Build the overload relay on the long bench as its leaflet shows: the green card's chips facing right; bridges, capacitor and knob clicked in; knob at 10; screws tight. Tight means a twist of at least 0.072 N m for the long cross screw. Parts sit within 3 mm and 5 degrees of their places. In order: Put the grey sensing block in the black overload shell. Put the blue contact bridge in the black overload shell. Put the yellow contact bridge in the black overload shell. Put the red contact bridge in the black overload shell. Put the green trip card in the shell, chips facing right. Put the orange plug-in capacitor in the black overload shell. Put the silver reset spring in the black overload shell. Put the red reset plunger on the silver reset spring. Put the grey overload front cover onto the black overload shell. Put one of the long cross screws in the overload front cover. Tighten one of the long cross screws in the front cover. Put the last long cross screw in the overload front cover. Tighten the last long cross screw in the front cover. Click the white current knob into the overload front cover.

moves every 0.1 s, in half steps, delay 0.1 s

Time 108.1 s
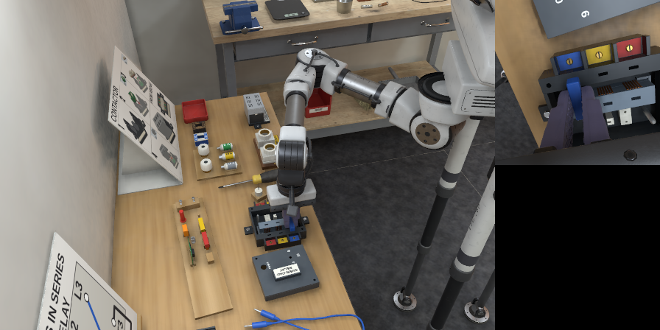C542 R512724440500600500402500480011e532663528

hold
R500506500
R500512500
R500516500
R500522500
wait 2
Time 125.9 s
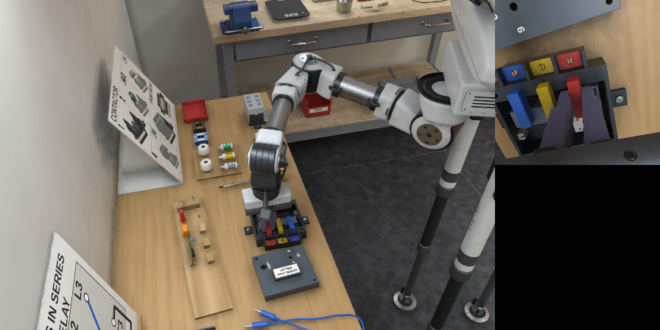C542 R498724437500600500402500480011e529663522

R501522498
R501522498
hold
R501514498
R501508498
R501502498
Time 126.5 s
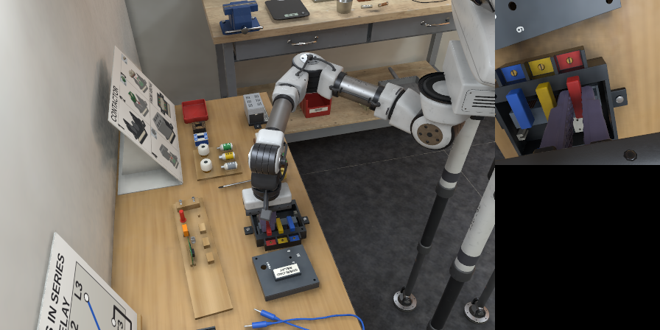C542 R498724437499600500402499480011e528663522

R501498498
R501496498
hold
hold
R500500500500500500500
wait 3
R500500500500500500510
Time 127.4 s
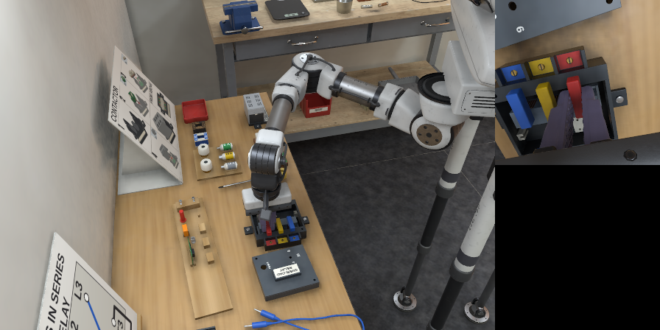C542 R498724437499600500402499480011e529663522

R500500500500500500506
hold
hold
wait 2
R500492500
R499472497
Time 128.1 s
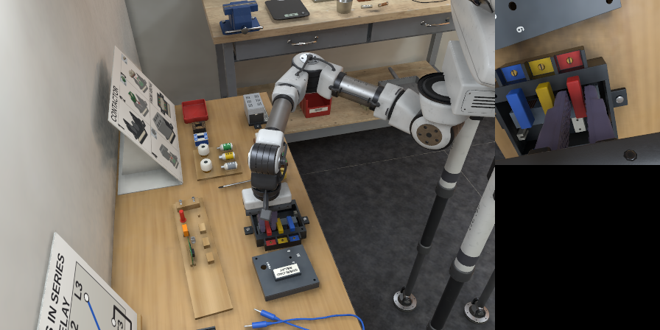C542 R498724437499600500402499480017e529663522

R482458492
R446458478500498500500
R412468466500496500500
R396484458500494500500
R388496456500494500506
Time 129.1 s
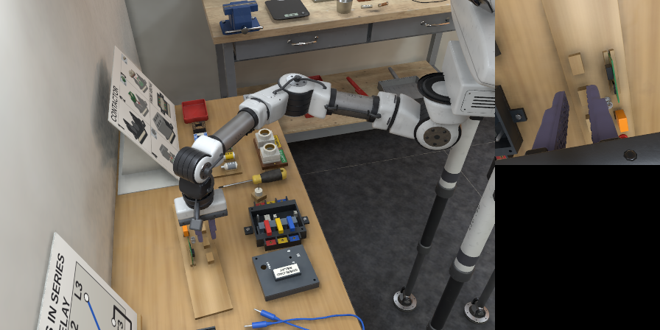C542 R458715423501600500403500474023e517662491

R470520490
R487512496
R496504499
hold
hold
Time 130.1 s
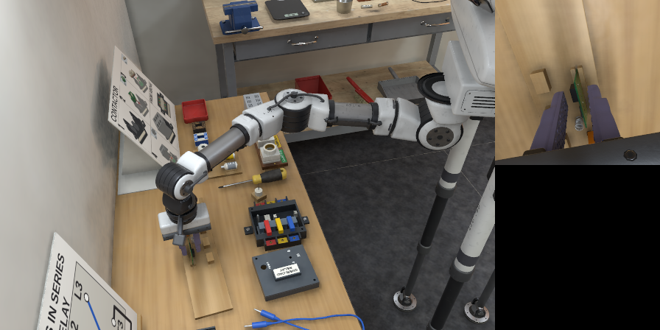C542 R451723420500600500404500472023e516667483

hold
R500500500
hold
hold
R500498500
R500482500
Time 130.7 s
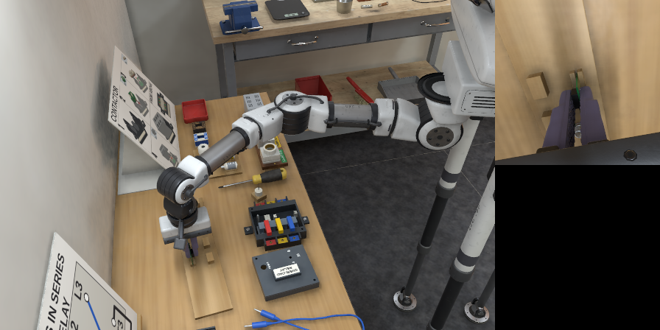C542 R451726420500600500404500472008e516668483

R504462501500498500500
R520442511500486500500
R539430523502472501500
R566442538500456500500
R587462549501440498500
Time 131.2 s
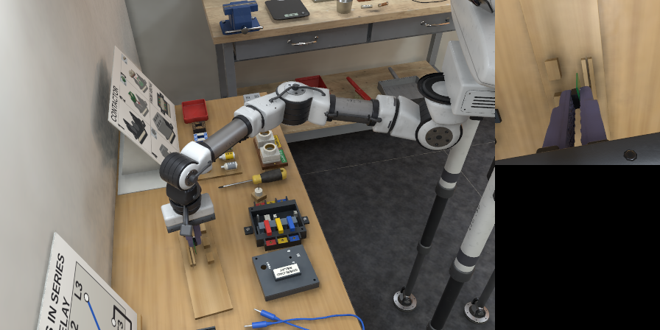C542 R453717422499600500406499466008e517662488

R597482556501432498500
R601494558501430498500
R602500556501430498500
R602500556501428498500
R602502556501428498500
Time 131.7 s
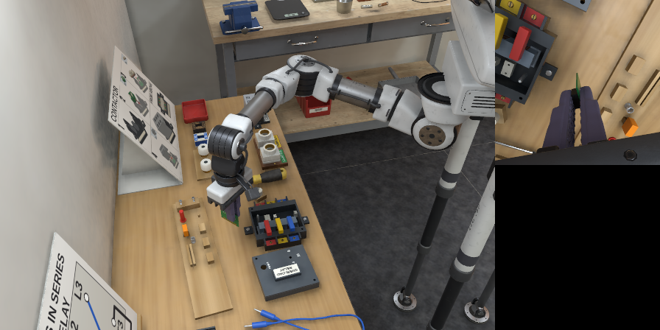C542 R480709436499600500444499417008e525659514

R601502558501430498500
R601506558503430499500
R596514554503432499500
R572534538501450498500e535536549
R543550522501470496500e519542531
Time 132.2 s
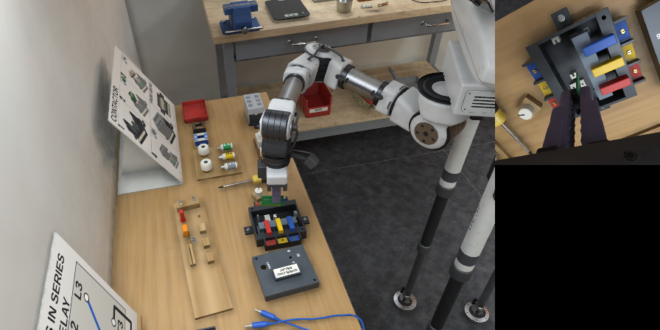C542 R504710449498600500499500400008e538662535

R520552511501486496500
R507538504
R502520501
hold
hold
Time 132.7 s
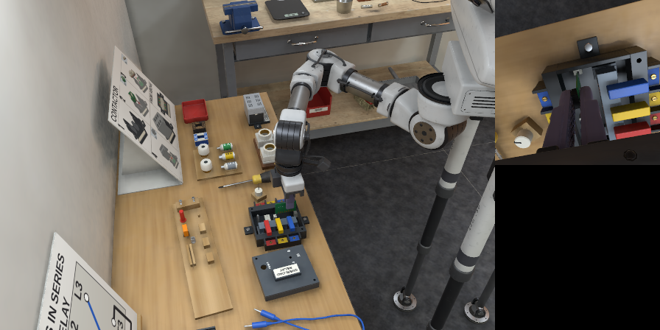C542 R512721453500600501519501402008e540669539

R500500500
hold
R500502500
R498504499
R498504499
R500504500
R500504500
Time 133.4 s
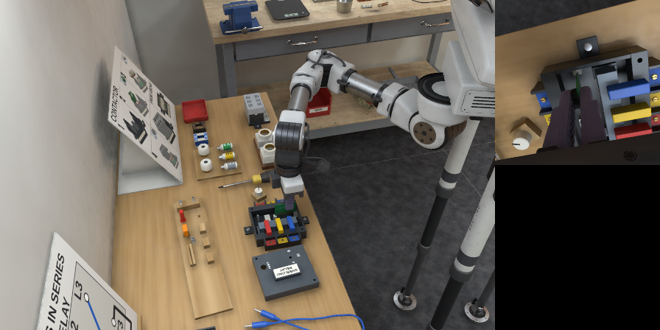C542 R512722453500600501519501402008e540669539

R500504500
R500506500
R500508500
R500510500
R500510500
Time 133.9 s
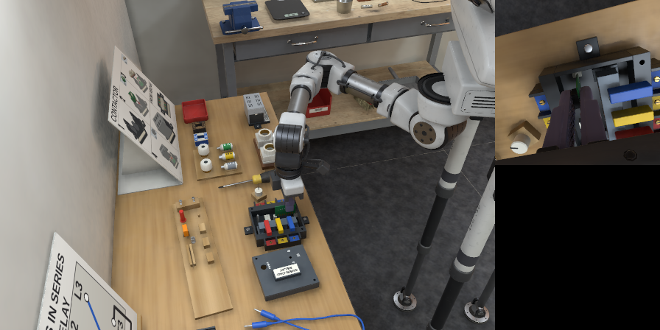C542 R512723453500600501519501402008e540670539

R500510500
R500510500
R500512500
R500510500
R500506500
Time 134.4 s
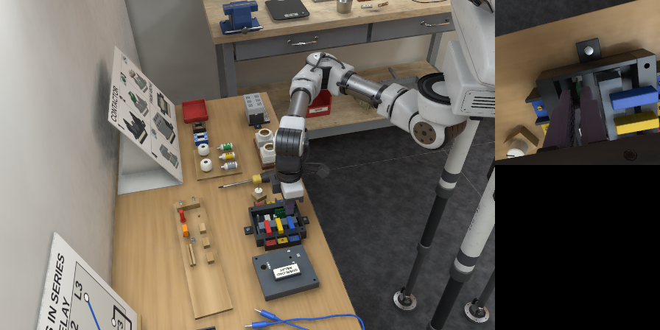C542 R512726453500600501519501402008e540671539

R500500500
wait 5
R500500500500500500510
R500500500499500502506
hold
hold
R500496500
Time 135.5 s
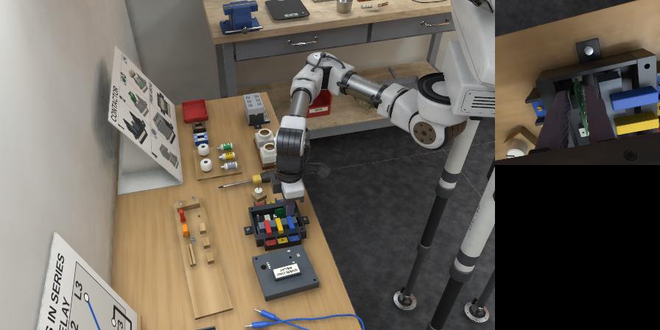C542 R512726453499600500519500402018e540671539

R500480500
R492462499500504500500
R468448494500518500500
R441450487501538498500
R412468478500556500500
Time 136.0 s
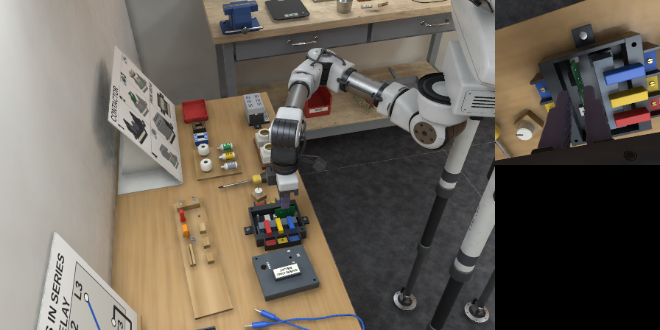C542 R509719453499600500513500401014e539668538

R392488476500568500512
R384498475498574499500
R382500475497576501500
R381502472499576502500
R381502472499576502500
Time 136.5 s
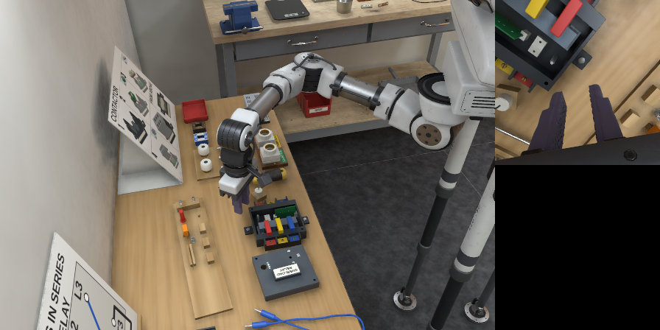C542 R478715446500600500448500415026e529663524

R381502472499576502500
R386502476501572503500
R398508478501566503500
R416514481499554502500
R445524489499534502500
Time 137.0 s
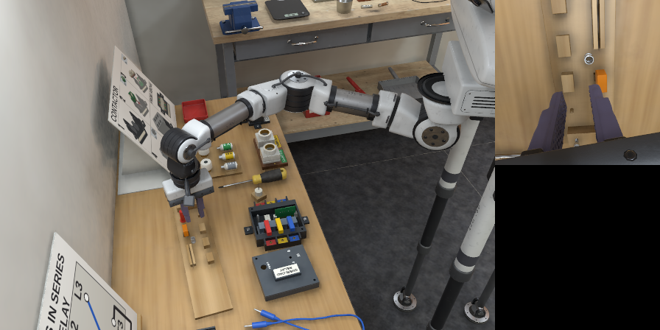C542 R452715441500600500409500459026e519663500

R470526495499518502500
R488518498
hold
hold
hold
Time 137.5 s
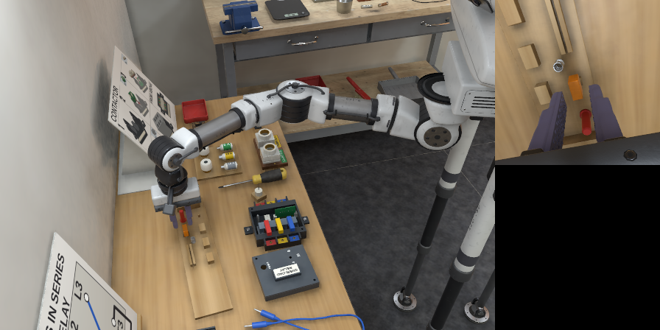C542 R444720439500600500403500475026e517666492

R501514503502496501500
R503528503
R504534501500496500500
R502528501498498499474
R500518500
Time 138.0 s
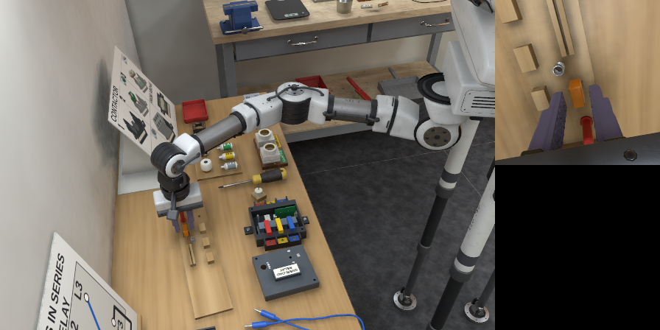C542 R444725440499600500404499472026e517668494

R500506500
hold
hold
hold
R500496500
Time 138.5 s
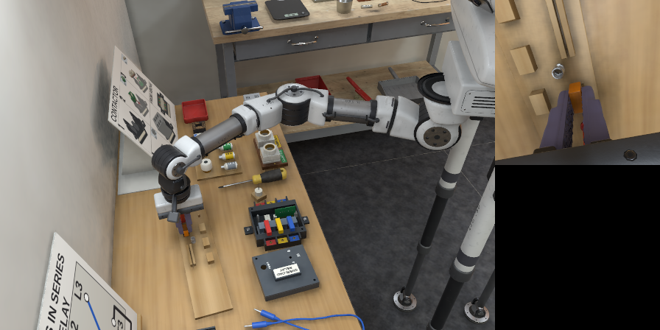C542 R444726440500600500404500472011e517669494

R500482500
R506462502
R525442506502502501500
R551434512
R579444517500504500500
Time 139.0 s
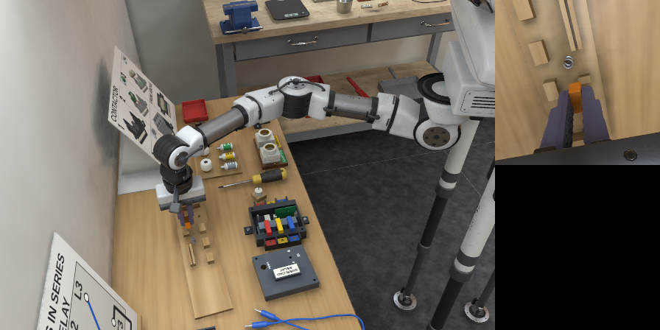C542 R448717440499600500404499473011e518665496

R596466520e528486583
R606484523501504498500e534494584
R608494524501506498500
R608500522501506498500
R608502522499506497500
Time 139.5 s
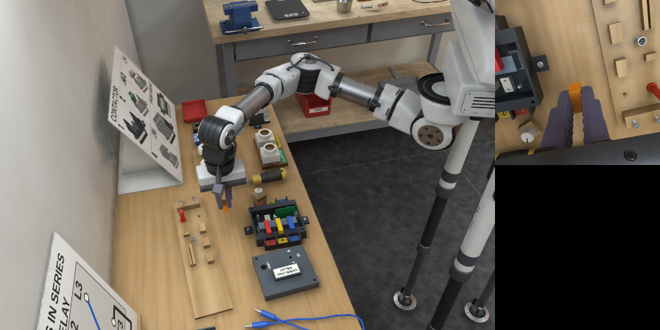C542 R474710446498600500403498477011e526660517

R607510522
R598520521501504498500
R569542514
R536558507
R512554502499502497500
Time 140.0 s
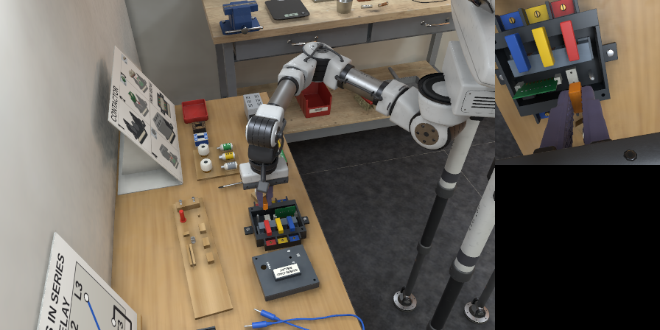C542 R496715450498600500402498480011e535660531

R503538499
R500518500500500500500
hold
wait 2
R500502500
R502506501
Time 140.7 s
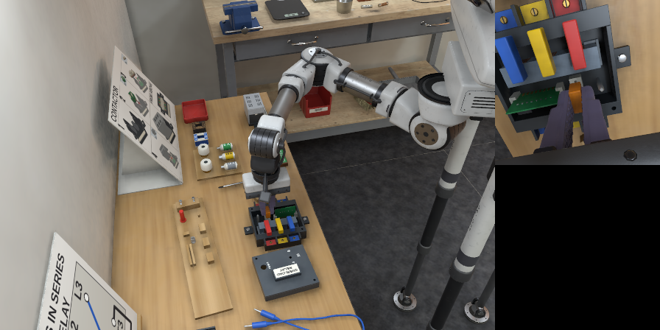C542 R498723450499600500402499481011e535664532

R502506501
R500504500
R500504500
R500504500
R500506500
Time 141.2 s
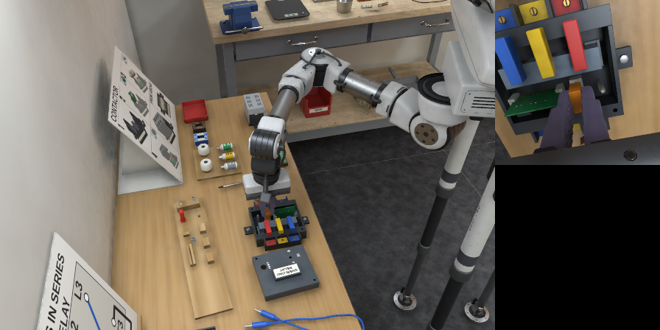C542 R498725450499600500402499481011e535665533

R500508500
hold
R500506500
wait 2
R500512500
R500518500
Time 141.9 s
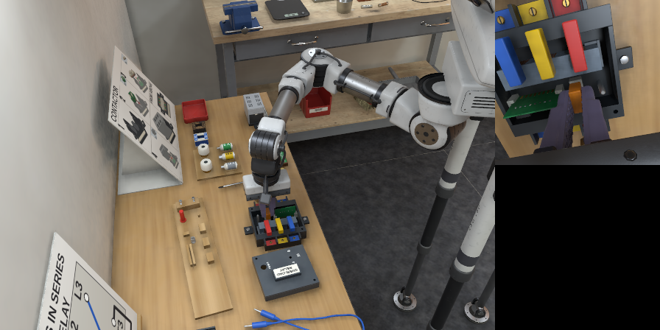C542 R498725450499600500402499481011e535665533

R500522500
R500524500
R500518500
hold
R500512500
R500506500
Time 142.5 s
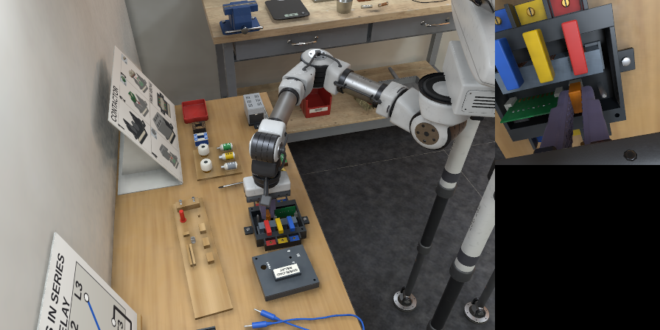C542 R498727450499600500402499481011e535666533

R500502500
R500496500
hold
hold
R500500500
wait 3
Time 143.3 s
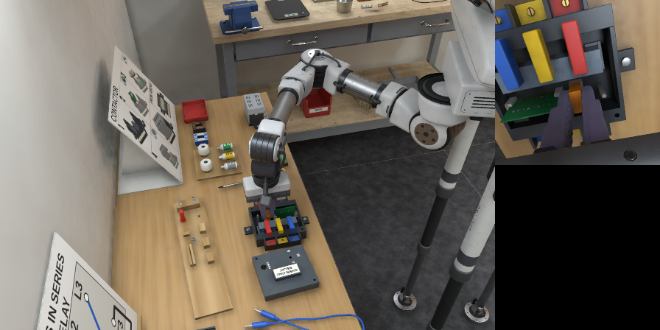C542 R498727450499600500402499481011e535665533

R500500500500500500510
R500500500500500500504
hold
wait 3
R500494500
R500476500
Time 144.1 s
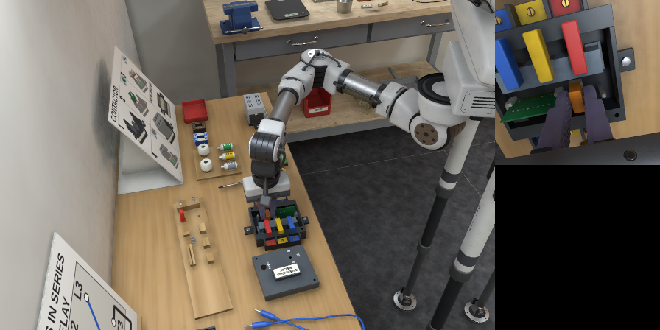C542 R498727450499600500402499481015e535665533

R492458498500496500500
R473448491500486500500
R447454481500472500500
R421472472500458500500
R402488464500450500500
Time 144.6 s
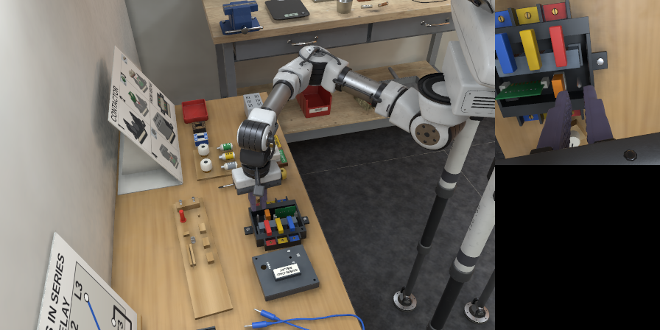C542 R490716447499600500406499467015e533661529

R395498462500446500500
R395500462500444500511
R395500462499444502500
R400504464499448502500
R414514468501454503500
